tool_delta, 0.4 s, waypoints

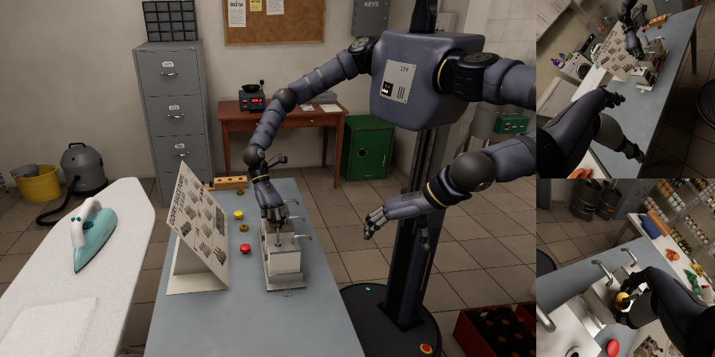R 6 656 963, 0 100 0, 47 0 -88, 39, tips 15 20 125, 24 74 126, 6 74 126, -10 40 66, -22 39 60. L 278 480 630, 0 100 0, 86 0 -51, 96, tips 15 12 123, 21 -106 124, 4 -106 125, -13 -107 122, -28 -104 102. Base. Camera 807, -1 46 89, 100 2 0

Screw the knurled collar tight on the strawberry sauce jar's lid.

R500500500500500463499t500500500m500500500r500500500l500500500 L500500500 B500500500
